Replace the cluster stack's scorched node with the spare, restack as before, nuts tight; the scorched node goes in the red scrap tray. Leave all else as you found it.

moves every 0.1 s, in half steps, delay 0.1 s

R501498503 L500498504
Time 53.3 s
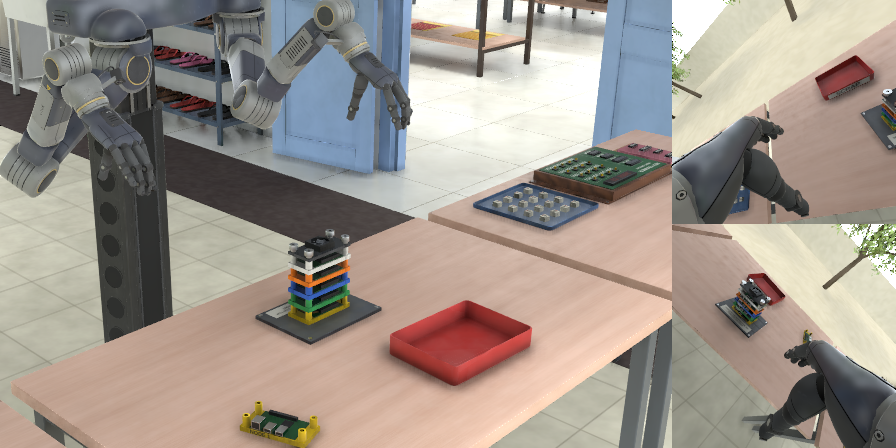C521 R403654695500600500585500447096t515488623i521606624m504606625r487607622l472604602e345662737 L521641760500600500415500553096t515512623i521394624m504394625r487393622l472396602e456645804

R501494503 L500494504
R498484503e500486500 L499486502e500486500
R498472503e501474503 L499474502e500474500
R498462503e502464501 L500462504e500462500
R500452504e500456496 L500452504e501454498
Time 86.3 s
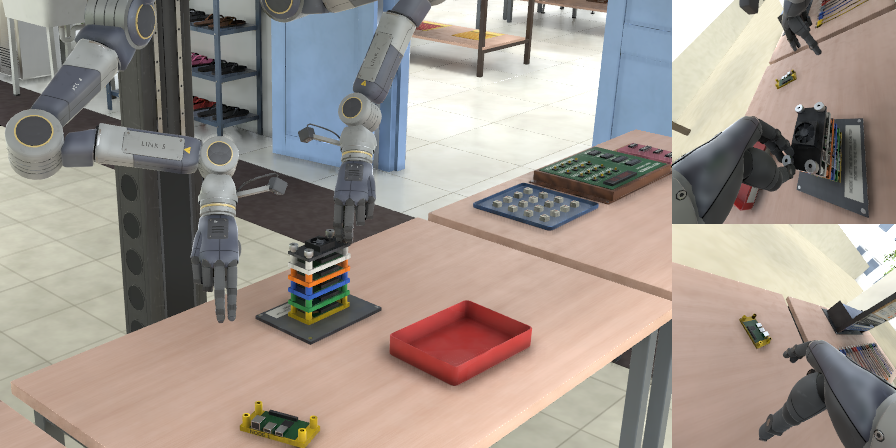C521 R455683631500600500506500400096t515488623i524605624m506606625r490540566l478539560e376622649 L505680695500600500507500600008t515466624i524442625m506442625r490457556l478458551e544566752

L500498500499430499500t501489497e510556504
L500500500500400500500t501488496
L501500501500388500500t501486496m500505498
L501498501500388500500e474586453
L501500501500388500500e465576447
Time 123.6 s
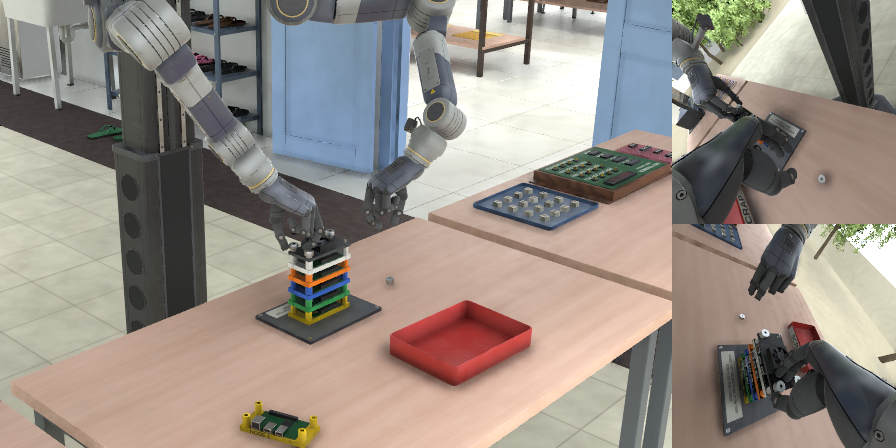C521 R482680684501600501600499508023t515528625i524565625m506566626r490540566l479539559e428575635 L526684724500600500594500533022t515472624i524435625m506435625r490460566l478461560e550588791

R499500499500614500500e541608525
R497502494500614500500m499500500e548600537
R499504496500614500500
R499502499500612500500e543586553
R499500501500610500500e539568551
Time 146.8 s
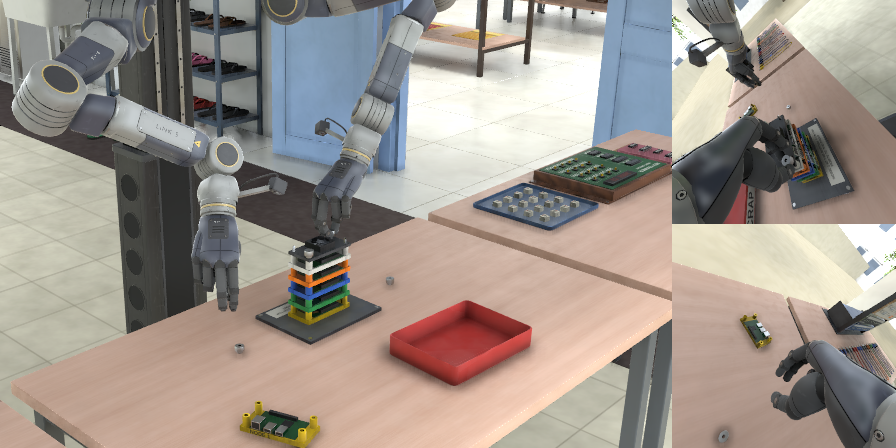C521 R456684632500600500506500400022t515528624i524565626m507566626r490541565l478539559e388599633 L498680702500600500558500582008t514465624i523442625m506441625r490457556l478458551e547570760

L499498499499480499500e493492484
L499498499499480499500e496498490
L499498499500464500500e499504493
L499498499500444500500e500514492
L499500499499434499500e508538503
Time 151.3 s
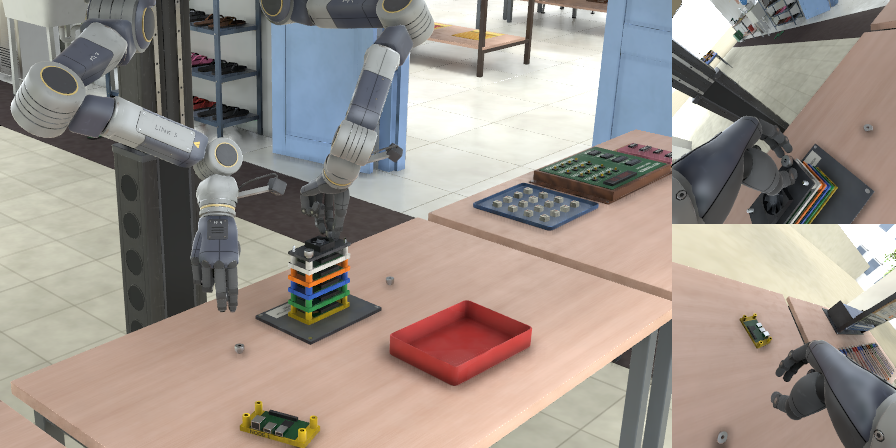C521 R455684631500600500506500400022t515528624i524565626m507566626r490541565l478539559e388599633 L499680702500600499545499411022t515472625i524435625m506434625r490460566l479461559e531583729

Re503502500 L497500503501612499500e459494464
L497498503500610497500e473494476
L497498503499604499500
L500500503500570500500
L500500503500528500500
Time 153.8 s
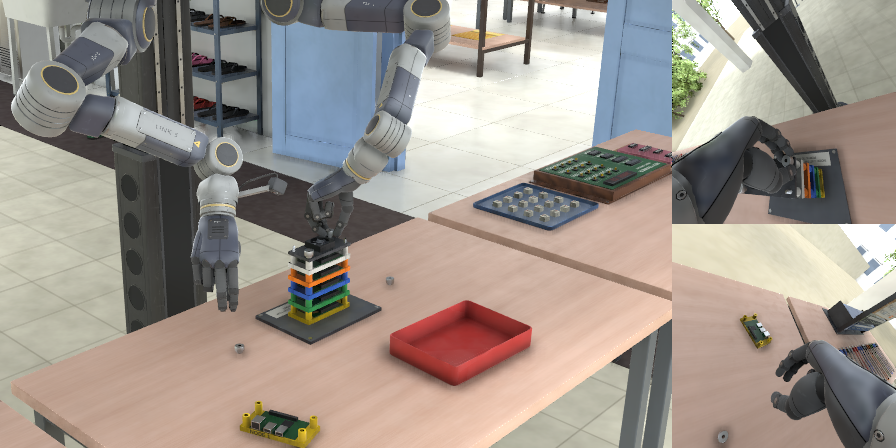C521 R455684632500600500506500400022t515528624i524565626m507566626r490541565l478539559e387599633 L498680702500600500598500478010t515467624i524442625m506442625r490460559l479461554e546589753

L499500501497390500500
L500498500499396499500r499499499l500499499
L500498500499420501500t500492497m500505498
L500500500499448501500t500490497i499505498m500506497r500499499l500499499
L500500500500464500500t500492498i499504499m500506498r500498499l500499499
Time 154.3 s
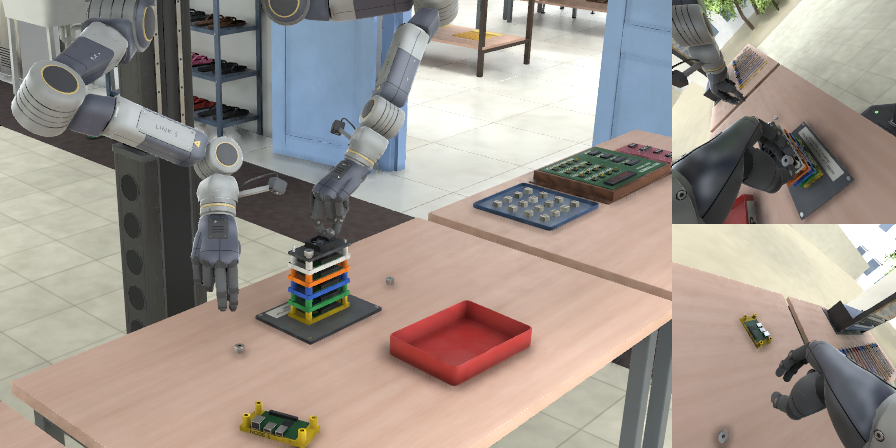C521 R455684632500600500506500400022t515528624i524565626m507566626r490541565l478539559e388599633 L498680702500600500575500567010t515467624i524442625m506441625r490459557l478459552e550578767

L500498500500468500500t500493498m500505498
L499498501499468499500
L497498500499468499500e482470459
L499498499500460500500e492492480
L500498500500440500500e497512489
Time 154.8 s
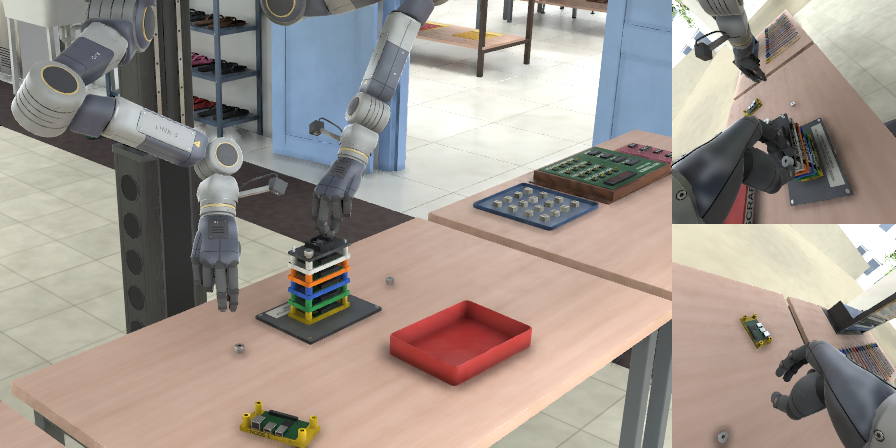C521 R456684632500600500506500400022t515528624i524565626m507566626r490541565l478539559e388599633 L498680702500600500552500586010t514467624i524442625m507442625r490457556l478458551e546567756

L500498500499422499500t501491498i499502499e504530493
L501500501499408499500e510566502
L501500501500396500500t501489497i499503498
L501500501500388500500t501488497i499504498m499505498e492596469
L501500501500388500500i499505498
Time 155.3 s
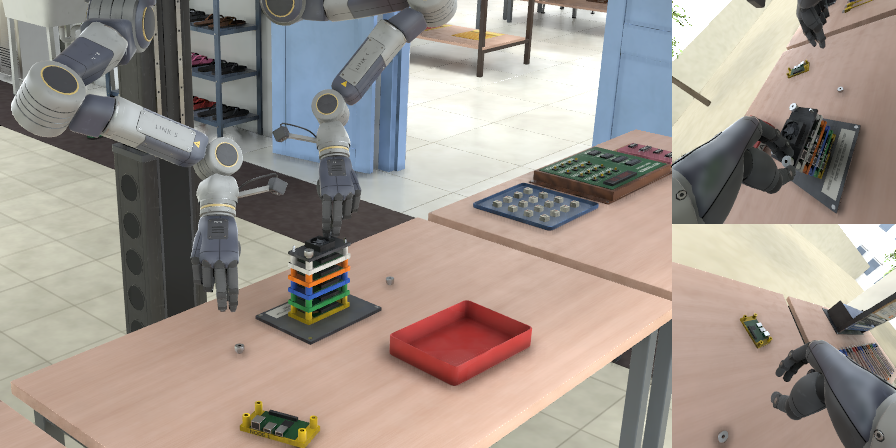C521 R455684632500600500506500400022t515528624i524565626m507566626r490541565l478539559e388599633 L498680702499600499475500597010t515467624i523442625m507442625r490457556l478458551e547580755

L501498501501388499500m499506497e465604456
L501500501501386499500e454596453
L501500501500388497500e451580455
L500498503500394497500e452572468
L501498504501424499500
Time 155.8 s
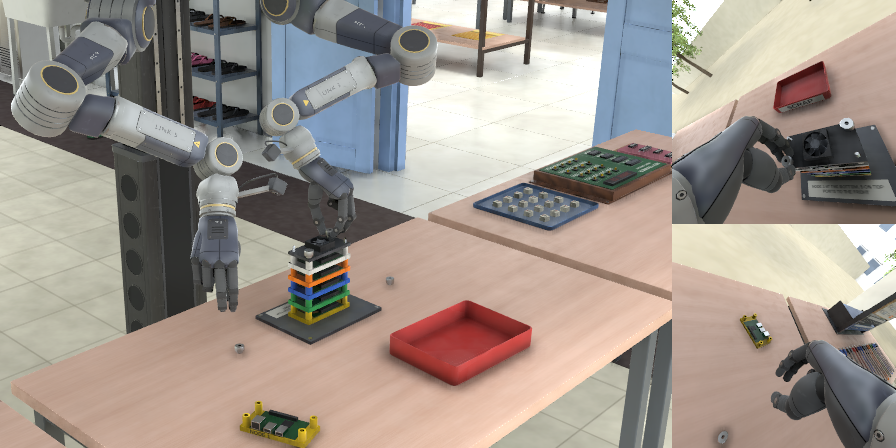C521 R455684631500600500506500400022t515528624i524565626m507566626r490541565l478539559e388599633 L498680702499600500406499535009t515467624i523442625m506442625r490457556l478458551e537606743

L501500504500466500500
Lt500491497i500504499m500505498
Lt500490497i499505499
Lt500494498i499503499m500504499
Lt500497499i500501499m500502499
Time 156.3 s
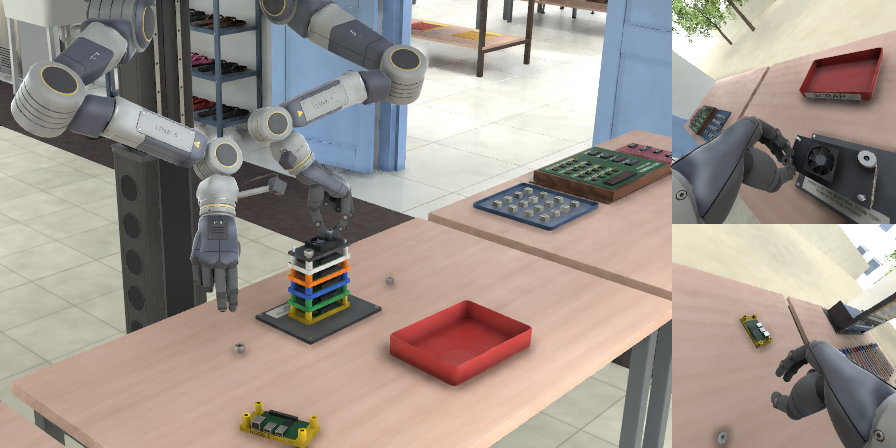C521 R455684632500600500506500400022t515528624i524565626m507566626r490541565l478539559e388599633 L498680702500600500400500491009t515466624i524442625m506442625r490457556l478458551e532613742

L500500503500502500500t499500500i500500499m500500499
L500500503500508500500t500501500i500498500m500498500
L500500503500514500500t500502500i500497500m500497500
L500498503499542499500t500504500i500496500m500496500e518466502
L501498501499580499500
L501498501500604500500t500502500i500497500m500496500r500501502l500501501e546416525
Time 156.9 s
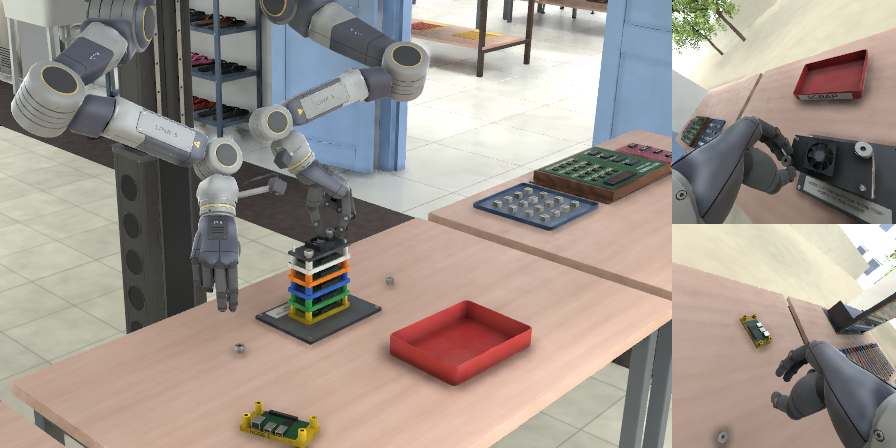C521 R455684632500600500506500400022t515528624i524565626m507566626r490541565l478539559e388599633 L498680702500600500400500507016t515470624i524438625m506439625r490457556l478458551e534610742

L500500503500612500500r500502506l501502505e546402533
L500500506500612500500r500501504l500501504
L499498504501612501500r500501503l500501503e545434587
L497498503500610500500r500502504l500500502e541450600
L500498503497608500500
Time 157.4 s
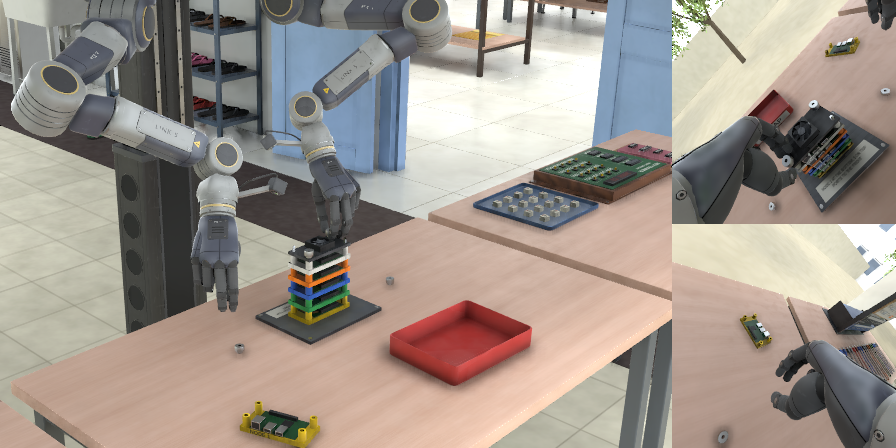C521 R455684632500600500506500400022t515528624i524565626m507566626r490541565l478539559e388599633 L498681702500600501446500584021t515472624i524435625m506435625r490459561l478460555e546588754

L501498501499608501500r500500502l501500502
L500498497500610503500m501500500r500500502
L499498496499612501500r500499502l500500502
L499496499499612501500l500500502
L499498501501612501500i500499501m500498501e484494455
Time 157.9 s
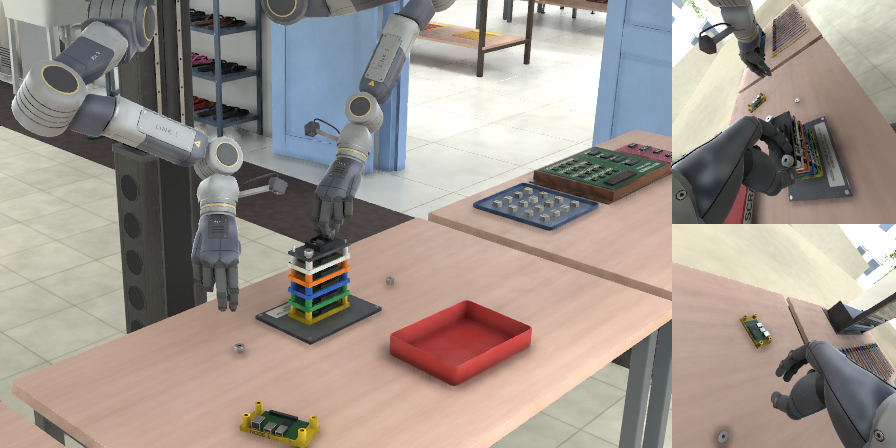C521 R456684632500600500506500400022t515528624i524565626m507566626r490541565l478539559e388599633 L498680702501600500545500589021t515472624i524435625m506436624r490460565l479461558e547569759

L496498499501612501500e492530463
L494500500500612500500m500497502e498562472
L499502501501612499500m500497502e492576463
L500500503501612499500m500499500
L499498501501610499500m500501499
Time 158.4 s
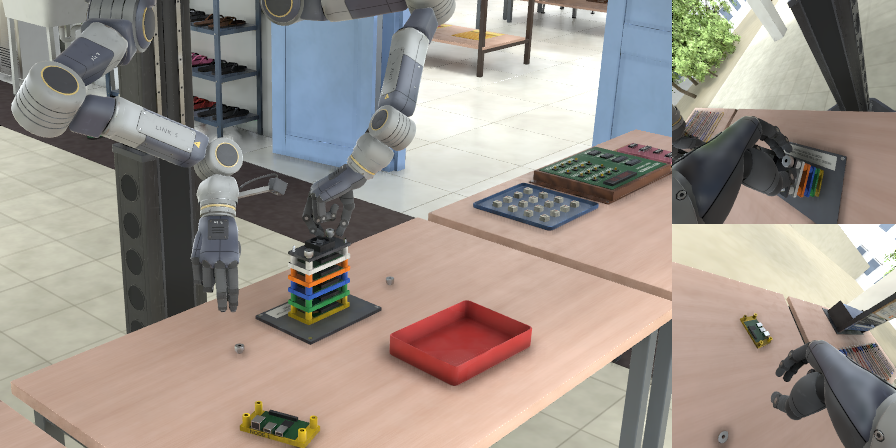C521 R456684632500600500506500400022t515528624i524565626m507566626r490541565l478539559e388599633 L498680702500600499600500492023t515472624i524434626m506434626r490460566l478461559e545578750

Re503502500 L494498500500610500500e453530423
L494500500501612501500
L496500501501612499500
Re503500500 L496498501501612499500e446500438
Re503502500 L497498503500612500500e455506454
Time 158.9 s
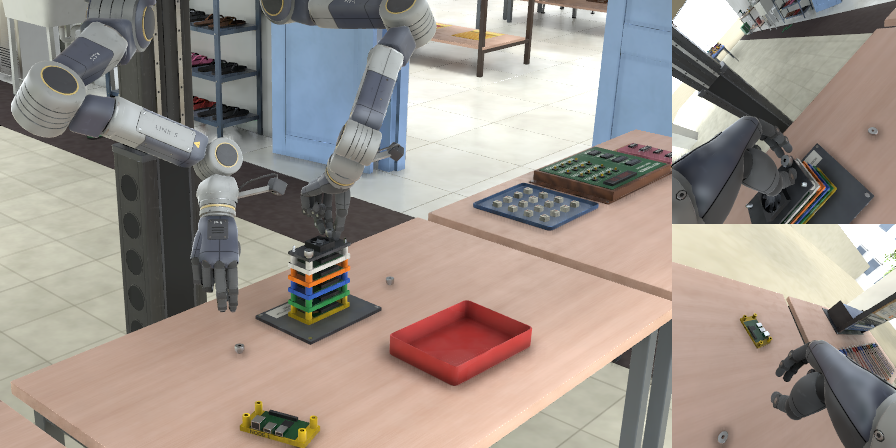C521 R455684631500600500506500400022t515528624i524565626m507566626r490541565l478539559e388599633 L499680702500600499542500409022t515472624i524434626m506435625r490460566l478461559e532583730

L496500504500612500500
L497500503500610500500
L500500503500608500500e478494480
L500500503499582499500
L499500504499538499500
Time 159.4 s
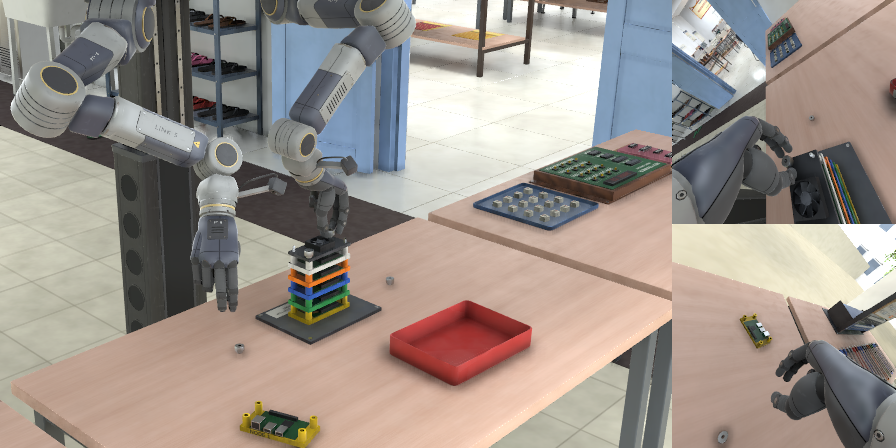C521 R455684632500600500506500400022t515528624i524565626m507566626r490541565l478539559e388599633 L498680702500600500450500413022t515472624i524434626m506435625r490460566l478461559e522581721

L500498503
L500500503500500500500
hold
L500498503500498500500t500495500i500506500m500505500
L500498503500496500500
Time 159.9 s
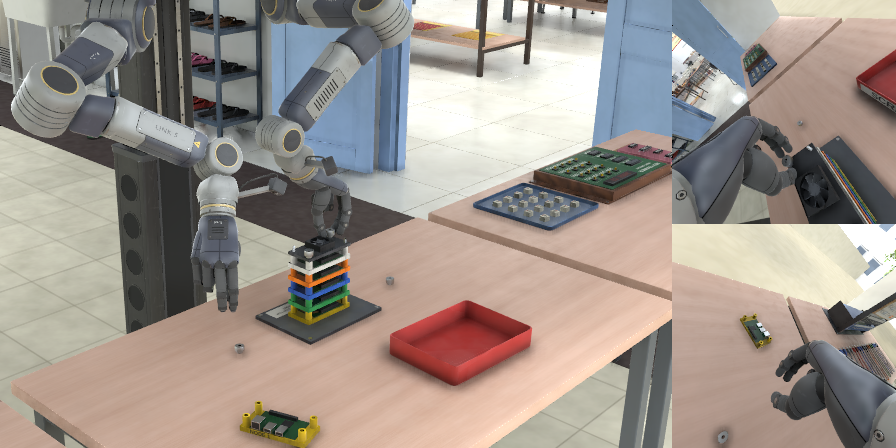C521 R455684631500600500506500400022t515528624i524565626m507566626r490541565l478539559e388599633 L498680702500600500428500430022t515472624i524434626m506435625r490460566l478461559e521580720

L500498503500496500500i500507499m500505500
L500500503500496500500t500496500i500507499m500505500
L500500503500492500500t500501500i500506500m500505500
L500498503500488500500t500498500i499501500m500501500
L500500503499464501500t501492498i499502499m500502499r500500499l501500499
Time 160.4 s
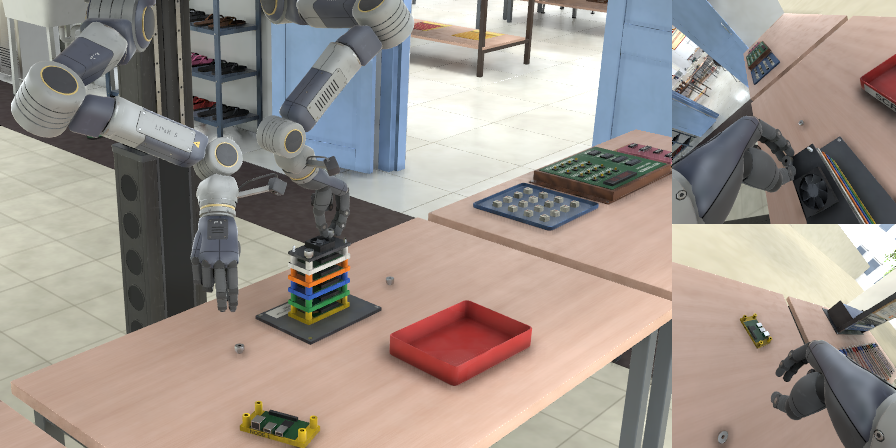C521 R455684632500600500506500400022t515528624i524565626m507566626r490541565l478539559e388599633 L498680702500600500431500427011t515468625i524443626m506442626r490460566l478461559e521581720

L499500501499424501500t502487496i499504498m500504497r500500497l501500497
L500500503500396500500
L500500503500388500500t502490497r500500497l500500497
L500498503500388500500t502489497i498506498m499506498r500500497
L501498504499390501500i498506497m499506497r500500497l500500498
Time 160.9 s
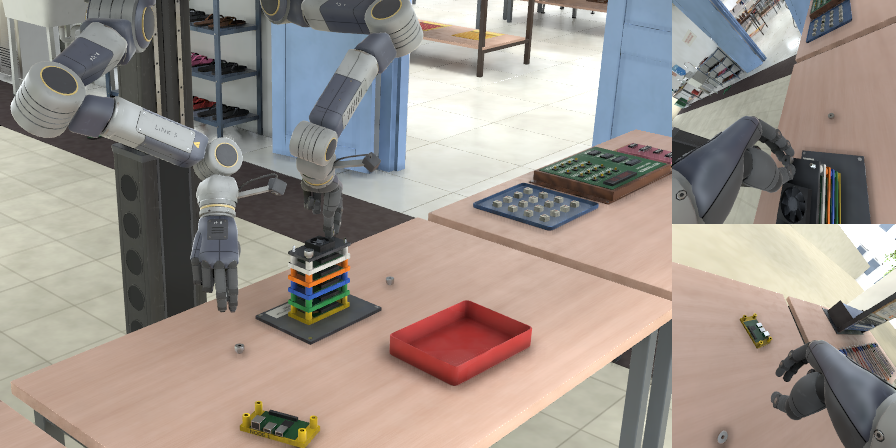C521 R455684631500600500506500400022t515528624i524565626m507566626r490541565l478539559e388599633 L498680702500600500497500400009t515466624i524442626m507441625r490460563l479460556e528586726

L499500504499390501500r500500497l501499498
L499500504500388500500r500500497l501499498
L500498503500388500500
L500498503499390501500t501488496m500504498r500499498l500500498
L500498503499390501500
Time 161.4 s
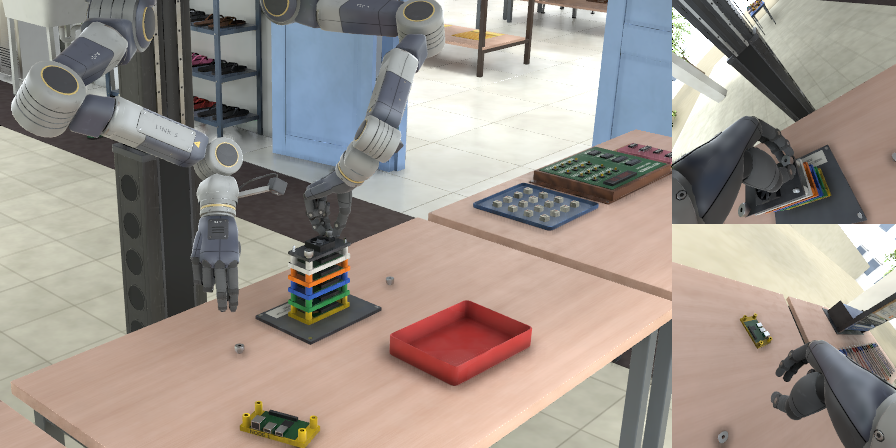C521 R456684632500600500506500400022t515528624i524565626m507566626r490541565l478539559e387599633 L498680702500600500586500449009t515466624i524442625m506442625r490460559l479459553e542590746

L499498501500388500500
L499498501500388500500t501489496i499506498m500505498r499499499l500499499
L499500501500392500500
L499498501499410501500
L500498500497442500500t502489497r500499499
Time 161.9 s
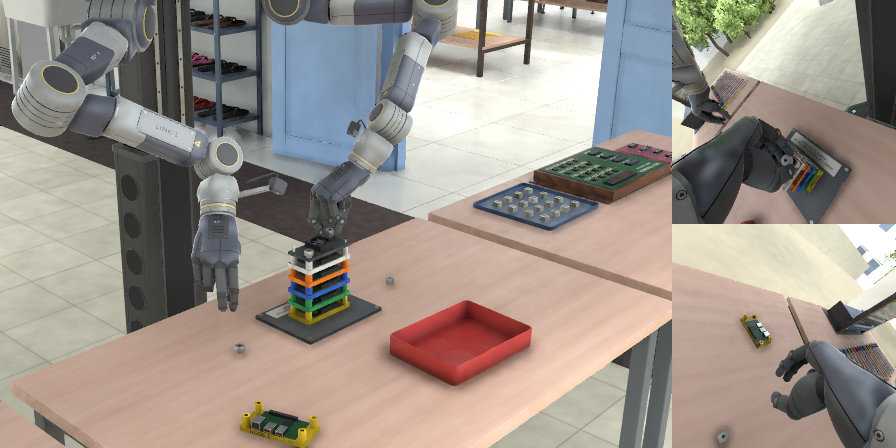C521 R456684632500600500506500400022t515528624i524565626m507566626r490541565l478539559e387599633 L498680702500600501592500540009t514465624i524442625m506441625r490459557l479459551e550584768

L500498500499466499500
L499498499500476500500
L499500499500478500500
L499498501499478499500
L499498501499478499500
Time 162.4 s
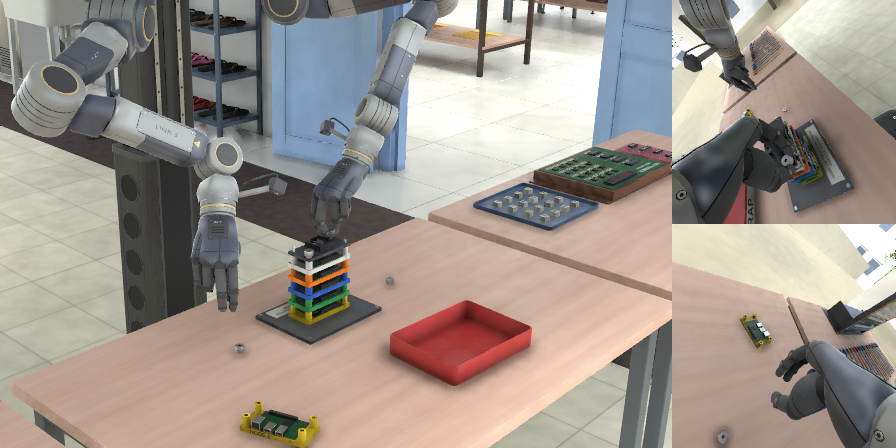C521 R456684632500600500506500400022t515528624i524565626m507566626r490541565l478539559e388599633 L498680702499600500563500578009t515466624i524442625m506442625r490458556l479459551e549573763

L497498500500476500500
L499498499500476500500e490486479
L500498500500476500500
L500498500500460500500e499504493
L499498499499440499500e503520494
